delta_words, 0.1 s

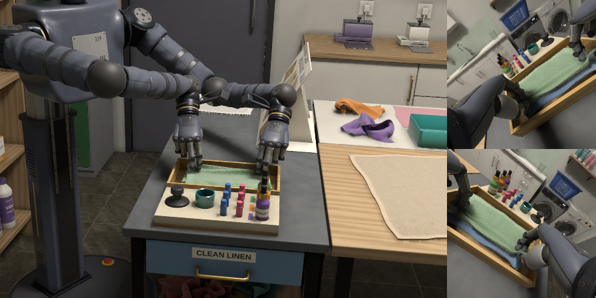R -53 643 1461, 10 99 -11, -1 -11 -99, 2, tips 11 41 122, 24 55 124, 7 59 125, -10 42 56, -22 41 51. L 131 644 1444, -12 98 -16, 19 18 97, 1, tips 21 -42 123, 24 -61 125, 6 -57 124, -10 -42 56, -22 -42 51. Base. Camera 689, 1 38 93, 100 -4 0

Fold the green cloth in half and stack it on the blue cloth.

R right 0 tipaway 0 close 2t506516494i498493497m499490495r500500500l500500500 L near 1 close 1t497485494i499510497m499508496r500500500l500500500 B500500500
